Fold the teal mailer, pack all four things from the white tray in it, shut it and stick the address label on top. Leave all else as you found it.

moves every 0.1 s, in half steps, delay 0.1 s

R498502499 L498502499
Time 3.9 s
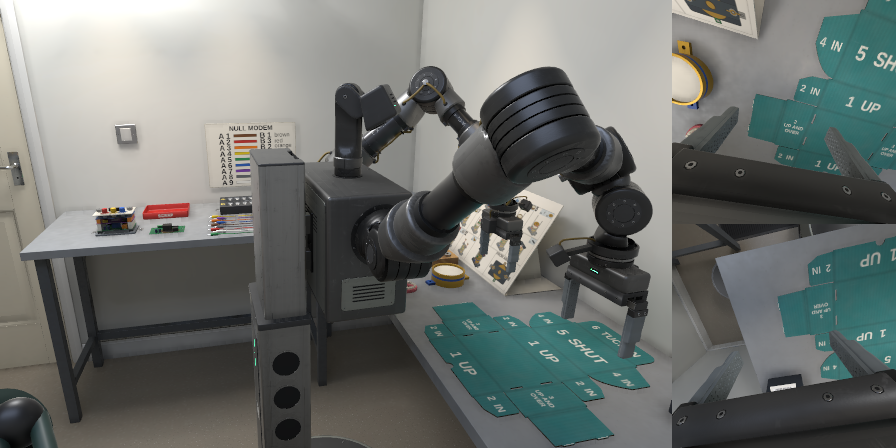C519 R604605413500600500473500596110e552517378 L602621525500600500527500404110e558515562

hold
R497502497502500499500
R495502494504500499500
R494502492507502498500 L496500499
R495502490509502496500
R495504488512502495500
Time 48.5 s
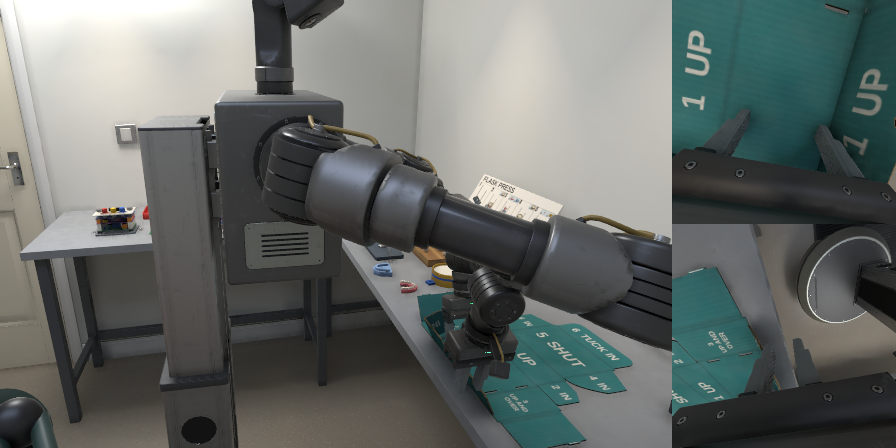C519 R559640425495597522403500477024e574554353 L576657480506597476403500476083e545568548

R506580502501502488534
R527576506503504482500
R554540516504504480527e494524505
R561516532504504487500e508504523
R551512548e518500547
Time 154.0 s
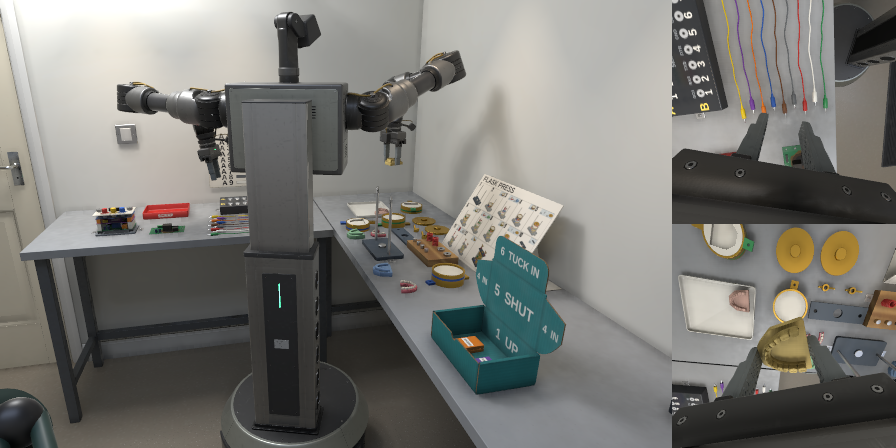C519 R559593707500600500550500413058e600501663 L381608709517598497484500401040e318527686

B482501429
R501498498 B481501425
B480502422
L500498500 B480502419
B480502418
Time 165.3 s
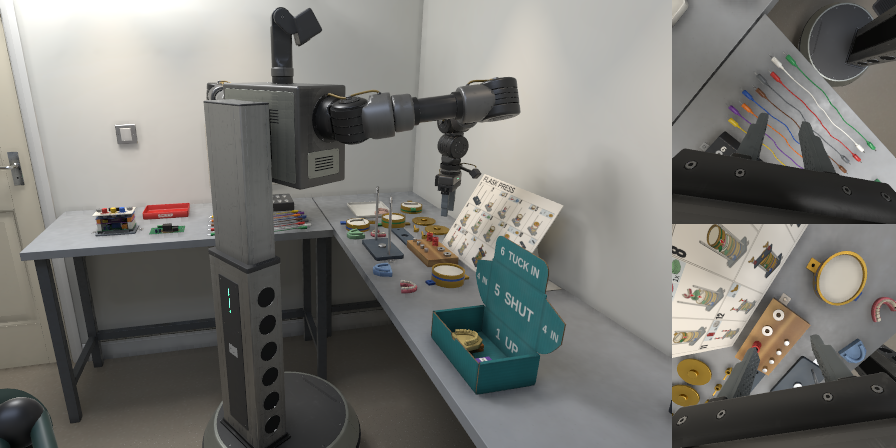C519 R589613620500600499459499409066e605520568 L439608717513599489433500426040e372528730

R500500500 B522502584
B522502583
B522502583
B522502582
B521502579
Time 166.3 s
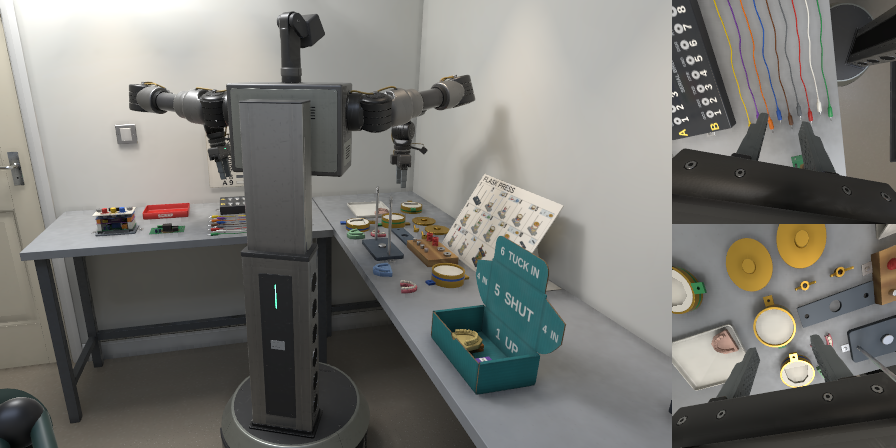C519 R559613711500600499516499401066e601520676 L380608709517599497485500401040e317528683

B513502551
L502500499 B512501545
R503500497 B510501538
L502498501 B508501531
L502498501 B506501525
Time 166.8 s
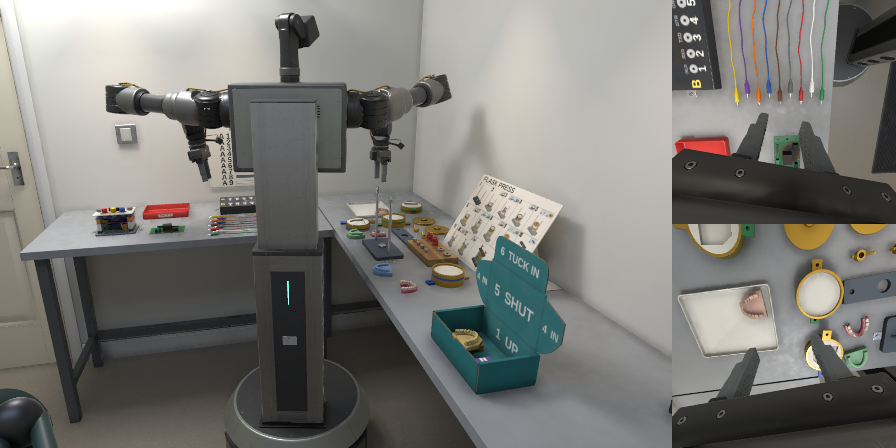C519 R542613731501600499531499405066e590520703 L366608702517598500501500400040e308528666

B504501518
R502498499 L502500501 B502501509
hold
R502500499
hold
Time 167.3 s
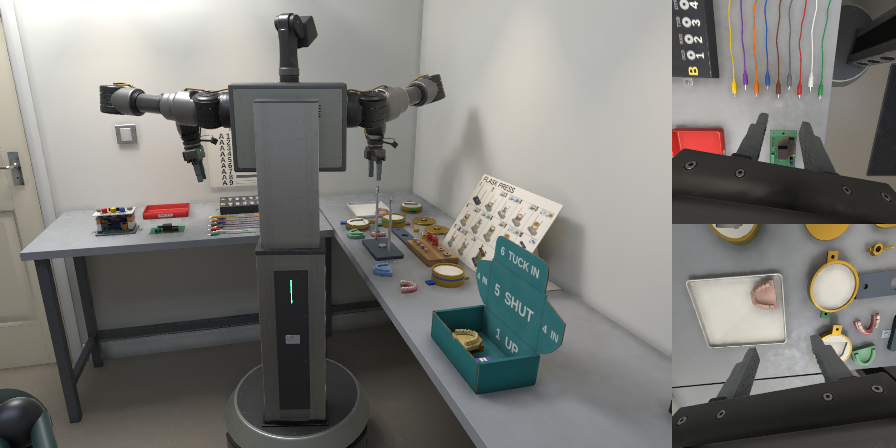C519 R539613734501600499534499406066e587520708 L364608700517599501504500400040e306527663

hold
hold
R510530517500504500500 B500500500
R524560534500506500500
R533580543500508500500
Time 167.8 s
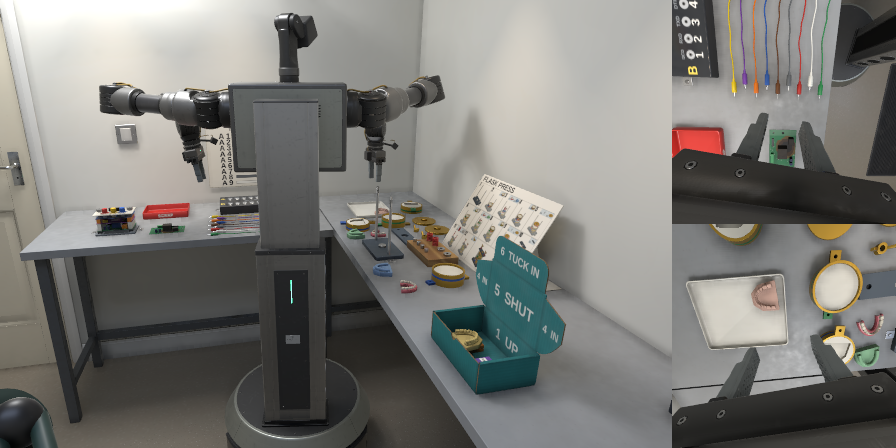C519 R541619737501600499532499405066e587524709 L364608700517598501504500400040e306528662

R531580544502508501500
R530580542502508501500
R526572539502508501500
R517546526
hold
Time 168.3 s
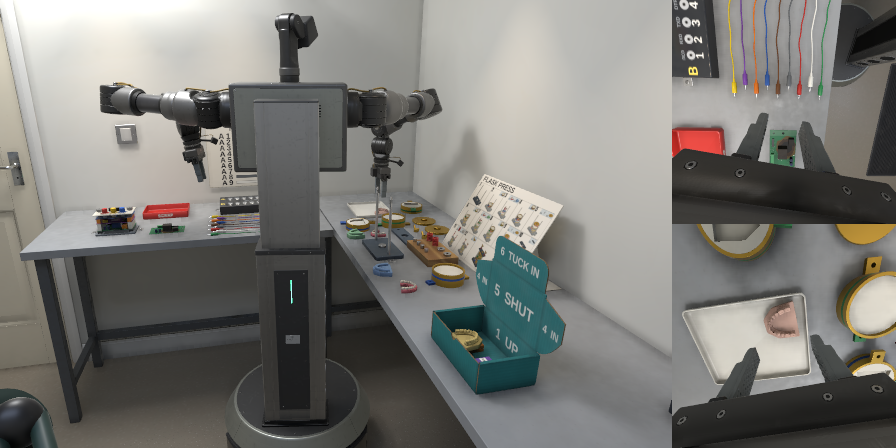C519 R547636746500600499526499403066e585534711 L364608700517599501504500400040e306527663

R501500502
hold
hold
R502540499500502500500e492520506
R504578499e485544508
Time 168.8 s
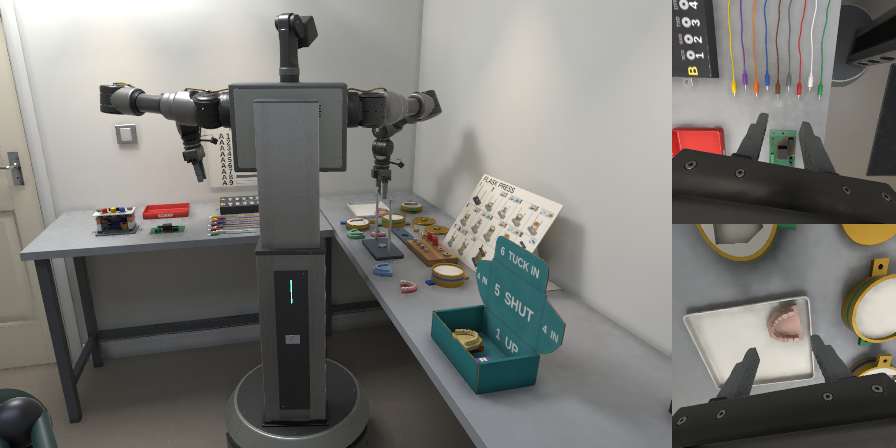C519 R548639747500600500525500403066e585537711 L364608700517599501504500400040e306528663

R504590499e483552508
R501572502e486544504
R500550500e488532505
R499530498e493518502
hold
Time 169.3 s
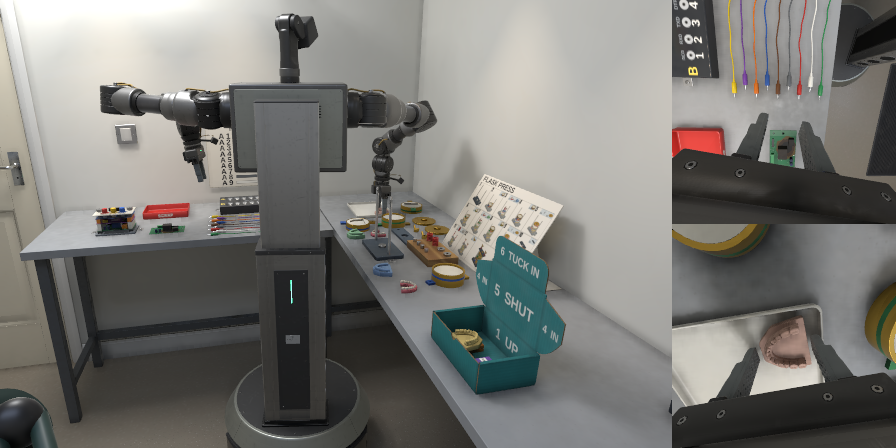C519 R548656747500600500525500403066e581547713 L364608700517599501504500400040e306528662

hold
hold
R502500501500500500496
hold
R500500500
R498500499500500500496
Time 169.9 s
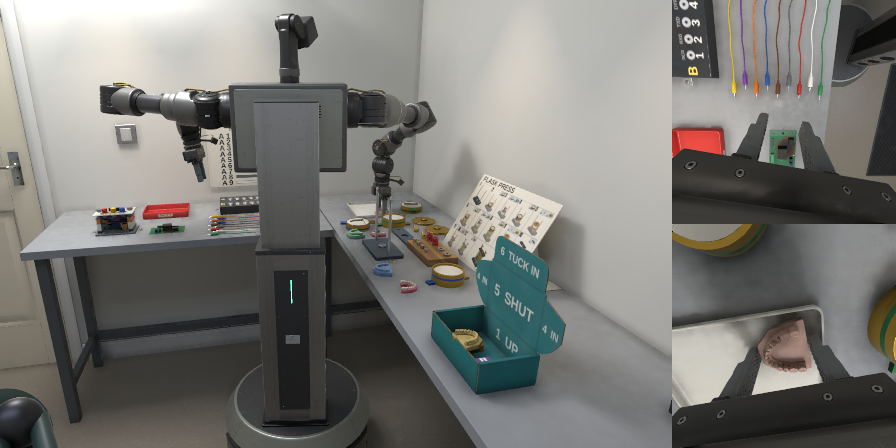C519 R549656747500600500525500403062e581547713 L364608700517599501504500400040e306528662

hold
R500500500500500500496
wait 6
R500498500
R500486500
R500468500
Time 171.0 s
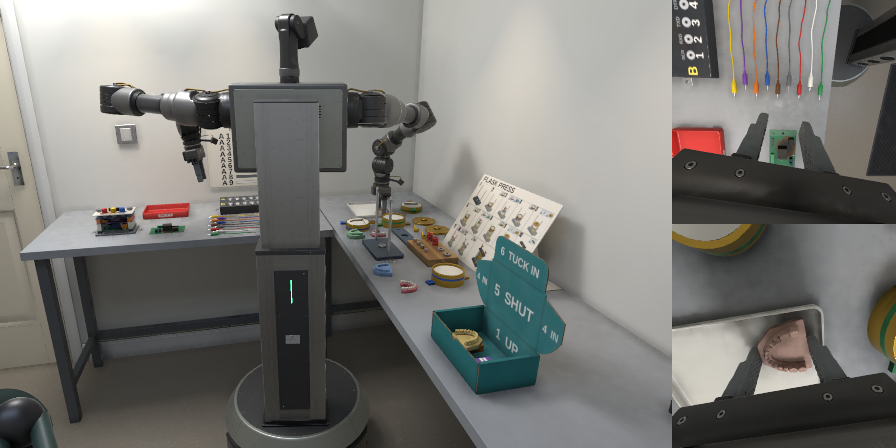C519 R548655747500600500525500403058e581546713 L364608700517599501504500400040e306528662

R500436500
R501416498
R501436498
R500474500
R500496500
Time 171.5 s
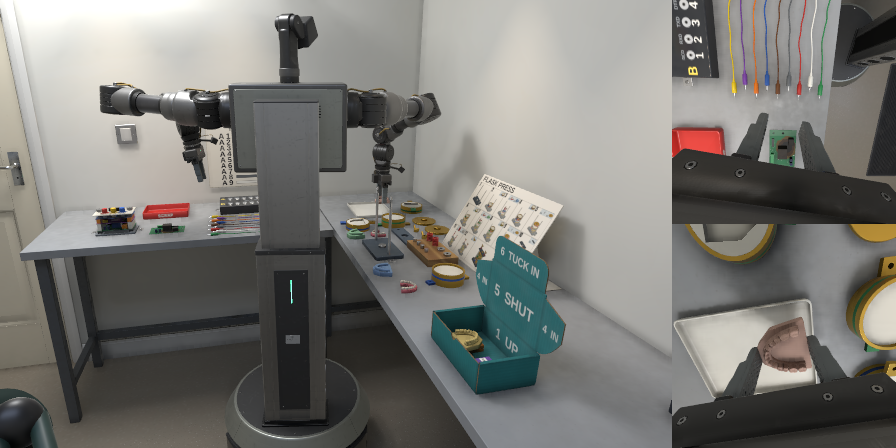C519 R548642747500600500525500403058e585538711 L364608700517599501504500400040e306528662

R499500502
hold
R478494483
R438482455500502500500e487492511
R405472433e473486521
